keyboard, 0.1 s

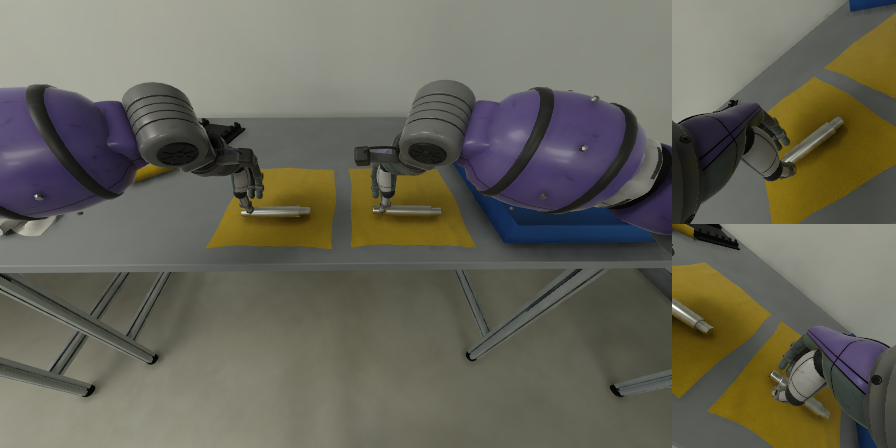R 90 312 372, 0 100 0, -7 0 100, 27, tips 15 26 124, 21 69 125, 4 68 125, -13 69 122. L -168 314 373, 0 100 1, -7 1 -100, 28, tips 15 -26 125, 21 -68 125, 4 -68 126, -13 -69 122. Base. Head 0 46. Camera 1239, 0 72 70, 100 0 0

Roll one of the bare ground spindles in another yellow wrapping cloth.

R> a12 f1 s3 L> a5 s3 x1
